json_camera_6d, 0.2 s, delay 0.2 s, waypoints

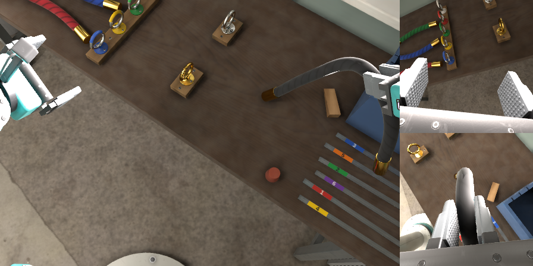R 302 -89 619, -33 -31 89, 88 -44 17, 23. L -259 -112 650, 47 -46 75, 53 83 17, 94. Camera 1623, 1 -34 -94
{"right": {"position": [0.302, -0.089, 0.619], "rotation": [-0.334, -0.844, -0.420, 0.883, -0.436, 0.174], "gripper": 0.023}, "left": {"position": [-0.259, -0.112, 0.650], "rotation": [0.705, -0.321, -0.632, 0.533, 0.828, 0.173], "gripper": 0.094}}

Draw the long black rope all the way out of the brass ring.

{"right": {"position": [0.296, -0.095, 0.626], "rotation": [-0.335, -0.844, -0.420, 0.883, -0.436, 0.173], "gripper": 0.013}, "left": {"position": [-0.259, -0.112, 0.650], "rotation": [0.705, -0.322, -0.632, 0.533, 0.828, 0.173], "gripper": 0.094}}
